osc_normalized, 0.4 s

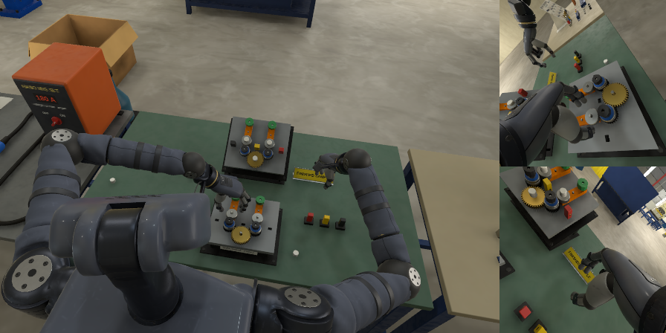R 620 -323 133, 0 0 -100, 94 34 0, 48, tips 15 15 124, 24 78 126, 6 78 125, -10 40 65, -21 39 59. L 459 -36 114, 0 -1 -100, -26 97 -1, 48, tips 15 -15 124, 24 -78 125, 6 -78 125, -10 -41 66, -21 -39 59. Base. Camera -96 -145 938, 67 7 -74, 15 -99 4

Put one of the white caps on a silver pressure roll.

[0.000, 0.000, 0.000, 0.000, 0.000, 0.000, -0.01, 0.000, 0.000, 0.000, 0.000, 0.000, 0.000, 0.000, 0.000, 0.000, 0.000, 0.000, 0.000, 0.000, 0.000, 0.000, 0.001, 0.000, 0.043, 0.000, 0.000, 0.000, 0.00, 0.000, 0.000, 0.000, 0.000, 0.000, 0.000, 0.000, 0.000, 0.000, 0.000, 0.000, 0.000, 0.000, 0.000, 0.000, 0.000, 0.000, 0.000]
